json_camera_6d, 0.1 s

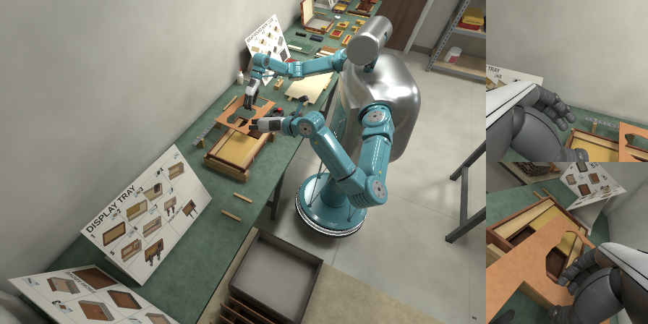R 44 -290 1402, 0 68 73, -55 61 -57, 26, tips 15 27 124, 24 68 126, 6 68 125. L 73 -137 1005, -15 -8 98, 99 -8 14, 37, tips 15 -21 125, 24 -72 125, 6 -72 125. Base. Camera 1011, 1 -65 -76
{"right": {"position": [0.044, -0.290, 1.402], "rotation": [0.834, 0.405, -0.374, -0.552, 0.608, -0.571], "gripper": 0.026, "thumb": [0.015, 0.027, 0.124], "index": [0.024, 0.068, 0.126], "middle": [0.006, 0.068, 0.125]}, "left": {"position": [0.073, -0.137, 1.005], "rotation": [-0.066, -0.993, -0.096, 0.986, -0.079, 0.145], "gripper": 0.037, "thumb": [0.015, -0.021, 0.125], "index": [0.024, -0.072, 0.125], "middle": [0.006, -0.072, 0.125]}, "base": [0.000, 0.000, 0.000]}

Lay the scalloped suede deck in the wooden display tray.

{"right": {"position": [0.031, -0.255, 1.365], "rotation": [0.839, 0.417, -0.349, -0.543, 0.608, -0.579], "gripper": 0.011, "thumb": [0.016, 0.043, 0.120], "index": [0.023, 0.059, 0.124], "middle": [0.006, 0.061, 0.123]}, "left": {"position": [0.073, -0.137, 1.005], "rotation": [-0.067, -0.993, -0.095, 0.986, -0.080, 0.144], "gripper": 0.037, "thumb": [0.015, -0.021, 0.125], "index": [0.024, -0.072, 0.125], "middle": [0.006, -0.072, 0.125]}, "base": [0.000, 0.000, 0.000]}
